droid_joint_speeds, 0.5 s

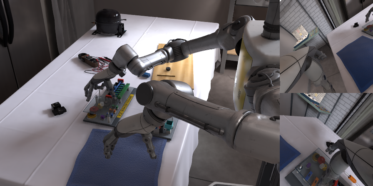R joints 47 40 -50 110 30 -80 62, 680 -122 95, 3 6 -100, 100 9 3, 100, tips 9 -9 133, 25 108 136, 7 106 135, -11 43 71. L joints 65 110 -59 131 -99 55 -131, 453 359 256, 0 0 -100, -100 0 0, 104, tips 9 10 133, 25 -112 135, 6 -113 135, -11 -113 131. Torso joints 659. Base. Camera 327 1006 875, 13 -83 -54, -99 -15 -1

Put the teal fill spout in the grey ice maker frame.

[0.10, 0.04, 0.06, 0.07, 0.12, -0.12, 0.01, 0.00, 0.000, 0.000, 0.000, 0.000, 0.000, 0.000, 0.000, 0.000, 0.000, 0.000, 0.000, 0.000, 0.00, 0.00, 0.00, 0.00, -0.01, -0.01, 0.01, 0.00, 0.000, 0.000, 0.000, 0.000, 0.000, 0.000, 0.000, 0.000, 0.000, 0.000, 0.000, 0.000, 0.003, 0.000, 0.000, 0.000]
